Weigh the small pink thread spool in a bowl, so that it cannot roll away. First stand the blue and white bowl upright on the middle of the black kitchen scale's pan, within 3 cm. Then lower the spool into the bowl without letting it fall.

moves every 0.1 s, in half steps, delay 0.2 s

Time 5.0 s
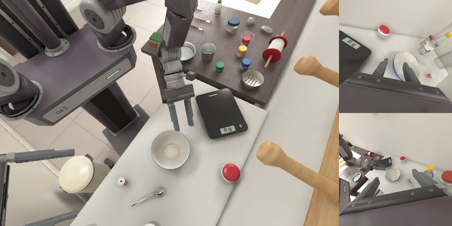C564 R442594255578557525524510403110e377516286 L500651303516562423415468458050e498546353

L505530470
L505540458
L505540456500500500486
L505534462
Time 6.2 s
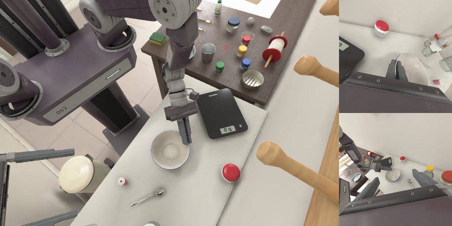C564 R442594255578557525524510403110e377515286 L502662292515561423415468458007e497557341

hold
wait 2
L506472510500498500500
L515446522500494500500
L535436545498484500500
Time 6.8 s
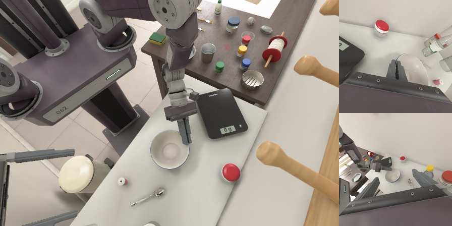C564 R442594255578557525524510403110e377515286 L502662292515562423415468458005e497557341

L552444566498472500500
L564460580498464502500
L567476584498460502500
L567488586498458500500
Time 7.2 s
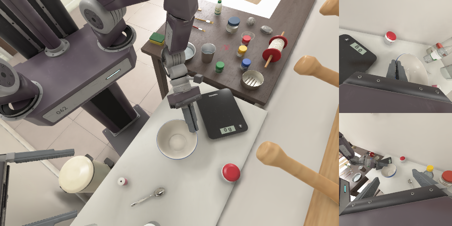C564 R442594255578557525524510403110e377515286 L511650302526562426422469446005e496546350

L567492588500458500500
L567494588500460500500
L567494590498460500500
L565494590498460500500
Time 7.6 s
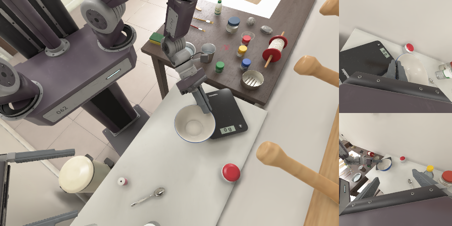C564 R442594255578557525524510403110e377516286 L525648320546562437440469426005e499543361

L565498590498460500500
L565506590500462500500
L561516586500468500500
L544526563498480500500
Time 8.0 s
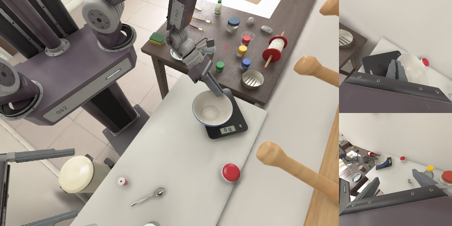C564 R442594255578557525524510403110e377516286 L538648339562562452463469413005e501542370

L523532537
L507522516
hold
hold
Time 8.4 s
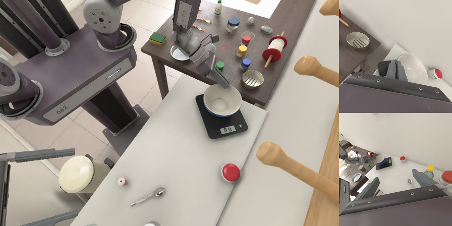C564 R442594255578557525524510403110e377516286 L546654350567562459473469409005e504548378

hold
hold
hold
L498502500
L498506500
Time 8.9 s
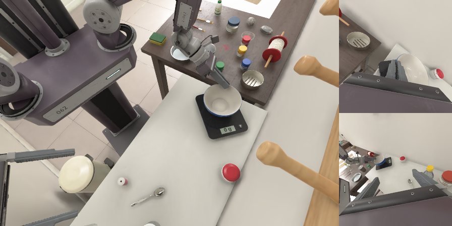C564 R442594255578557525524510403110e377516286 L546654350567562459473469409005e505549378

L498508500
L498508500
L498508500
L496508502
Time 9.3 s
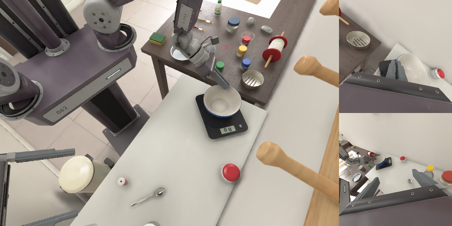C564 R442594255578557525524510403110e377516286 L547656350567562459473469409005e506551378

L496508502
L498496500
hold
hold
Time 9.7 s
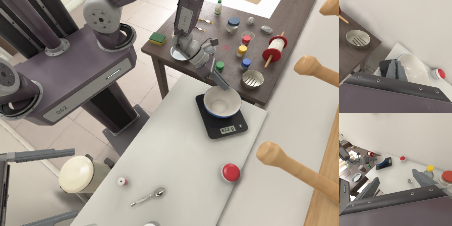C564 R442594255578557525524510403110e377515286 L547657350568561459474468409005e507553379

L498496500
hold
hold
L496498502498500500540
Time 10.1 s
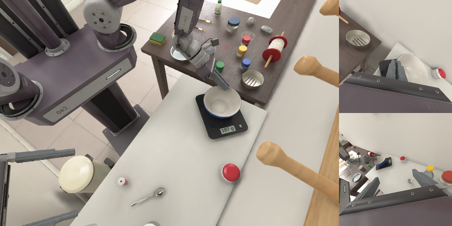C564 R442594255578557525524510403110e377516286 L547657350567562459473469409005e506552378

L496498500498500500540
L498498500500500500540
L498498500500500500523
hold
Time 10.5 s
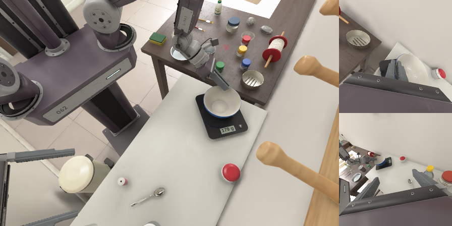C564 R442594255578557525524510403110e377516286 L547657350567562459473469409023e506552378

hold
L494494504
L480478511
L465460523
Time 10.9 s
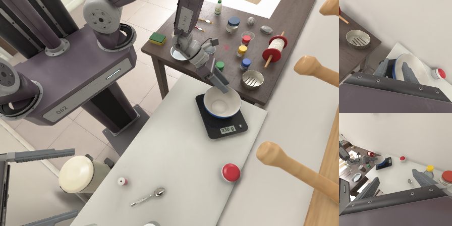C564 R442594255578557525524510403110e377516286 L547657350567562459473469409046e506552378

L455442535
L457432545
L478430559
L504434568
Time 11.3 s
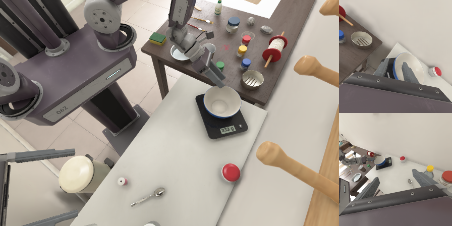C564 R442594255578557525524510403110e377516286 L542652353567562459474469409046e503545383

L526442575
L536450571
L534460559
L525470543
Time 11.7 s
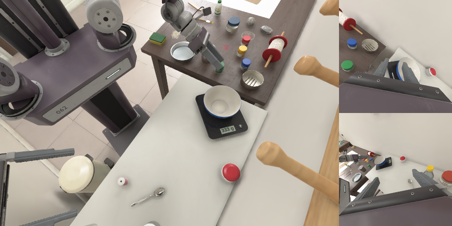C564 R442594255578557525524510403110e377516286 L540637367567561459473469409046e490532394

L513484522
hold
hold
hold
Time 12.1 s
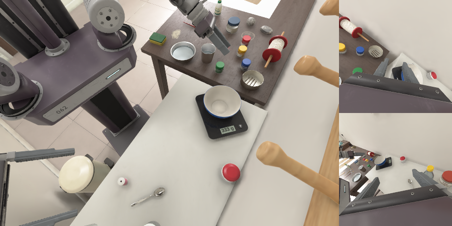C564 R442594255578557525524510403110e377516286 L546631377567562459473469409046e484527398

hold
hold
L498500498
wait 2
R494524502498504500460 L498498500
R490552504498510500460
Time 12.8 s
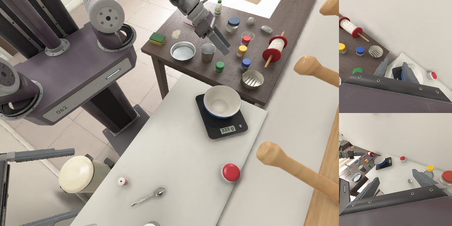C564 R442594255578557525524510403110e377516286 L546631377567562459473469409046e484528398

R486578506498514500460
R484594505496518502467
R482602505496520502500
R482602507496518502500
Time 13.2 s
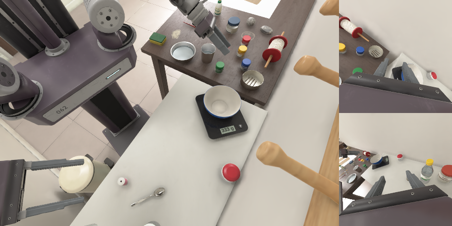C564 R441603256579557520518509402070e377517283 L546631377567562459473469409046e484528398

R482602507494518502500
R482602505494518504500
R480602507494520504500
R482602507494520502500
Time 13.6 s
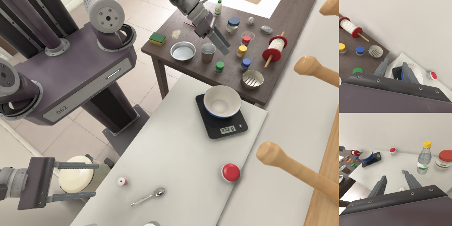C564 R437627257581558506503505400060e378525271 L546631377567562459473469409046e484528398

R482602505494518502500
R482598505496518502500
R484582503496516502500
R486562504496512502500
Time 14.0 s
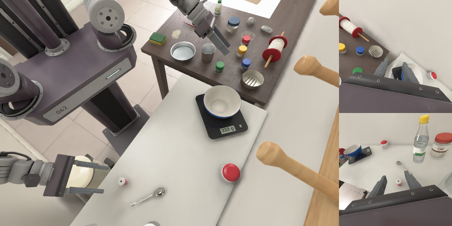C564 R433649259581559493490502401060e380543255 L546631377567562459473469409046e484528398

R492534504498506502500
R496512502
hold
R500498500
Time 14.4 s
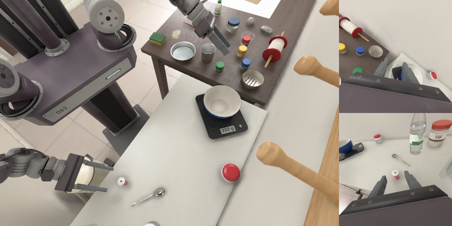C564 R431660259579559486483500402060e380560247 L545631377567562459473469409046e484528398

hold
R506504498
R518516497
R530528497
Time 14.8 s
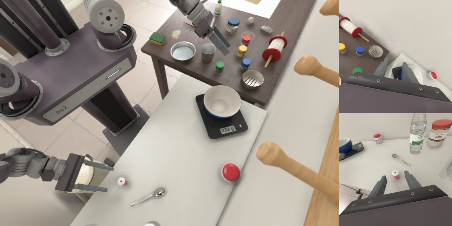C564 R432660259579559486483500402060e380560247 L546631377567562459473469409046e484528398

R538532495
R536530495500502500486
R528524495
R518514497
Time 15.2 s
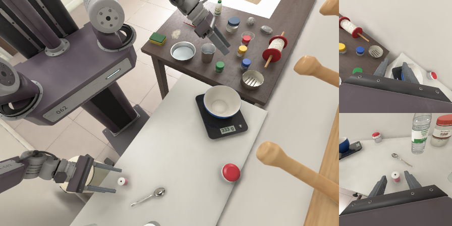C564 R437665259579559486483500401060e388565247 L545631377567562459474469409046e484528398

R506506498
hold
hold
R498498500500500500474
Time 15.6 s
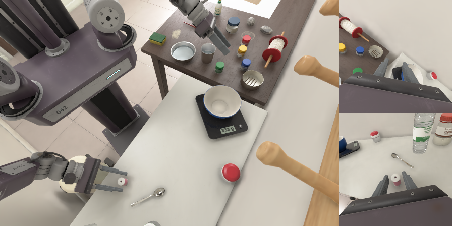C564 R442669258579559486482500402046e394568248 L546631377567562459474469409046e484528398

hold
hold
hold
hold
R498500500500500500490
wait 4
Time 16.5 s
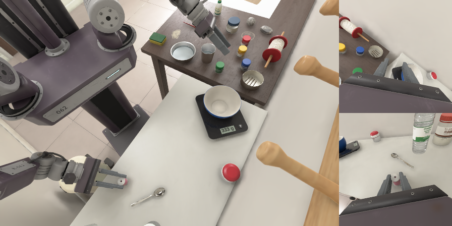C564 R442669258579559486482500402027e394568248 L546631377567562459473469409046e484528398

R498498500
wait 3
R502472504
R512446510500498500500
R533432525500496500500
R555432542500494498500
R572444556500492498500
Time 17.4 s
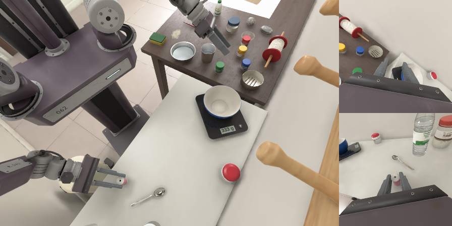C564 R442665258579560486482500402027e395562250 L546631377567562459473469409046e484528398

R582460563500488498500
R586476565500486500500
R584482565500486500500
R584486567500486498500
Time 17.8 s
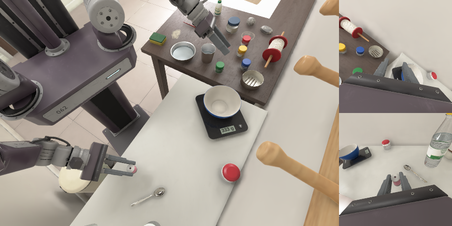C564 R457652269580560491488500401027e411550264 L546631377567562459474469409046e484528398

R584486567500486498500
R584486567500486500500
R586486565500486500500
R584486565500486498500
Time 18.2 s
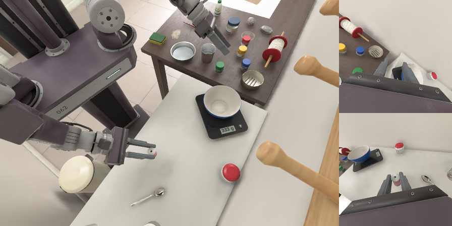C564 R475650283580560498498500400027e424546282 L546631377567562459474469409046e484527398

R584486565500486498500
R584486565500486500500
R584486565500488500500
R584484565500488500500
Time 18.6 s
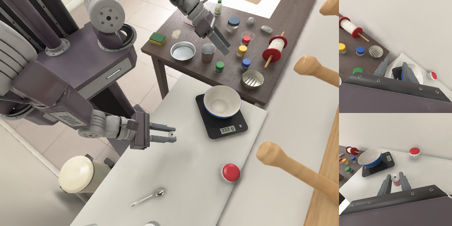C564 R491647296580560505507500400027e429544296 L546631377567562459474469409046e484527398

R584486565500486498500
R584486563500486498500
R584488563500486500500
R584488563500486500500
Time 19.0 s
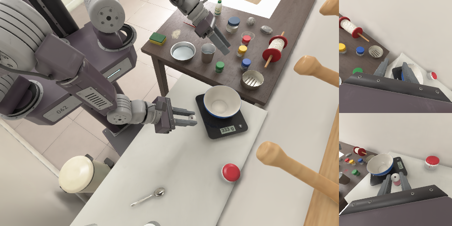C564 R509645310579560513516500401027e432545306 L546631377567562459474469409046e484527398

R584494561498486498500
R582510559498488498500
R576528554500492500500
R559556540500494500500
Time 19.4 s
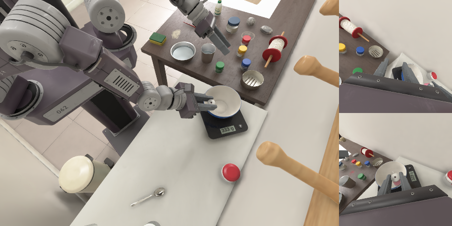C564 R529643326577560522527500404027e437552312 L546631377567562459474469409046e484527398

R539576523
R518572509
R504554498
R498530494
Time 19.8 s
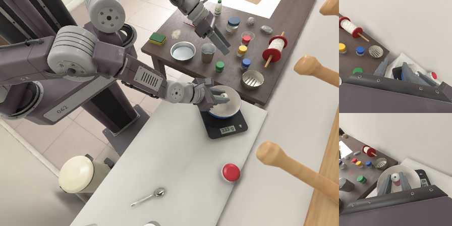C564 R542651335576560525531500405027e442571317 L546631377567562459474469409046e484527398

R496512494
hold
hold
hold
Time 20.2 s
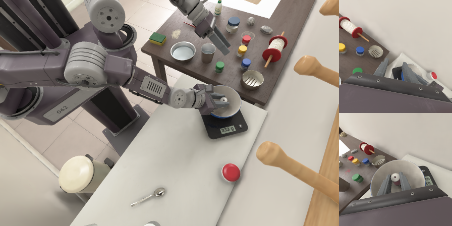C564 R544660336576560525531500405027e443579317 L546631377567562459474469409046e484527398

hold
hold
R496496498
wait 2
R496498500
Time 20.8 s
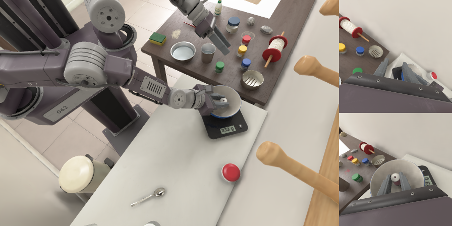C564 R543661336576560525531500405027e443579317 L546631377567562459474469409046e484527398

hold
hold
R498500500
R498504500
R496508500
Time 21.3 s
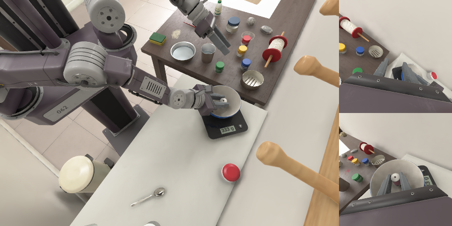C564 R543661336576560525531500405027e443578317 L546631377567562459474469409046e484527398

R496512500
R496512500
R498510500
R496498500
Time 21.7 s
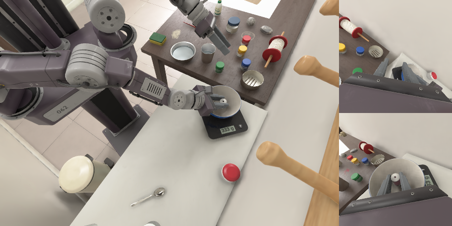C564 R543662336576560525531500405027e443580317 L546631377567562459474469409046e484527398

hold
hold
hold
hold
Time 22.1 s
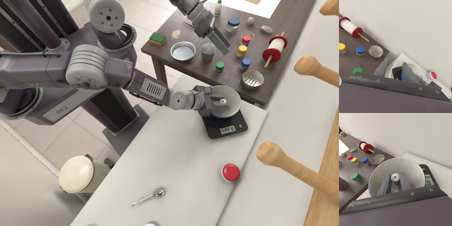C564 R543663336576560525531500405027e443580317 L546631377567562459474469409046e484527398

hold
R496498498500500500514
hold
R498498500
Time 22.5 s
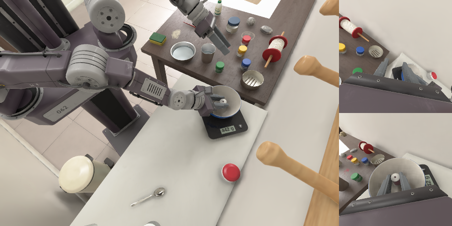C564 R543663336576560525531500405027e443580317 L546631377567562459474469409046e484527398

hold
R490486498
R472466491
R454442487
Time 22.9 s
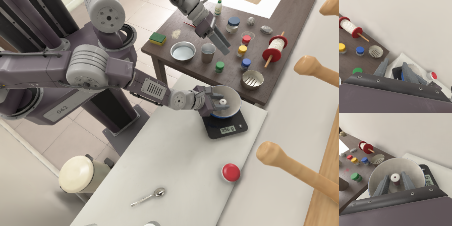C564 R543663336576560525531500405041e443580317 L546631377567562459474469409046e484527398

R439424482
R429416480500500500539
R425416478
R429422480
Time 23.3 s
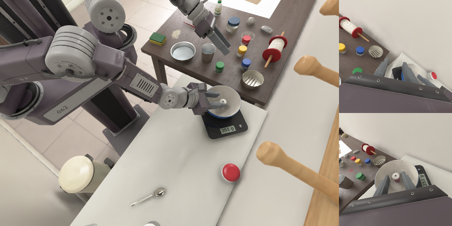C564 R537654334576560525531500405041e441564315 L546631377567562459473469409046e484527398

R441436482
R458456489500498500500
R478478495
hold
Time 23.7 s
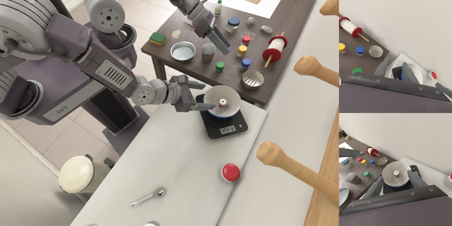C564 R522636328577559525531500405080e432544313 L546631377567562459473469409046e484527398

hold
hold
hold
hold
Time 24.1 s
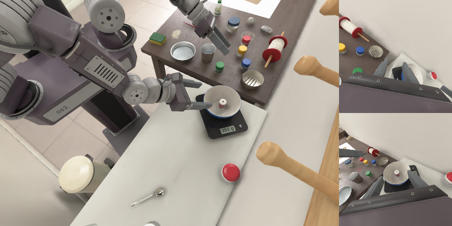C564 R519634328576559525531500405080e430541312 L546631377567562459474469409046e484527398

hold
hold
hold
hold
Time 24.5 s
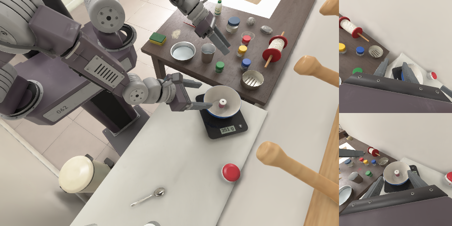C564 R519634328576559525531500405080e430541312 L546631377567562459473469409046e484527398

hold
hold
hold
hold
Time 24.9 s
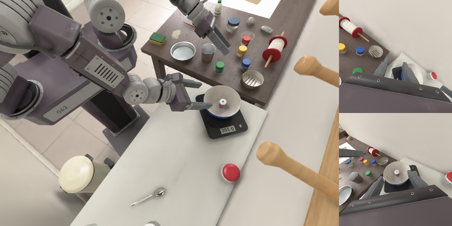C564 R519634328576559525532500405080e431541312 L546631377567562459474469409046e484527398

done
